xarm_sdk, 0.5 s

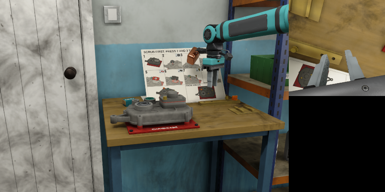R 701 -87 116, 0 1 -100, -14 99 1, 32. Camera -39 819 360, 79 -56 -25, -58 -81 -2
arm.set_servo_cartesian([701.1, -86.9, 116.5, 179.6, 0.0, -171.9])
arm.set_gripper_position(250)

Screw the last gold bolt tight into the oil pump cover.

arm.set_servo_cartesian([706.8, -205.0, 73.5, 180.3, 0.2, -116.5])
